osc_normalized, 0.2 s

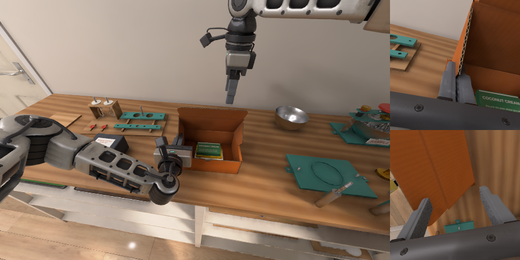R 516 -104 282, -1 1 -100, 99 -15 -1, 72. L 486 57 123, 99 -9 -14, -9 -100 0, 2. Base. Head 0 42. Camera 124 0 484, 74 0 -67, 0 -100 0

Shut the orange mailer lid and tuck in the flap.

[-0.075, 0.092, -0.076, -0.025, 0.001, 0.067, -0.31, 0.000, 0.000, 0.000, 0.000, 0.000, 0.000, 0.99, 0.000, 0.000, 0.000, 0.000, 0.000]
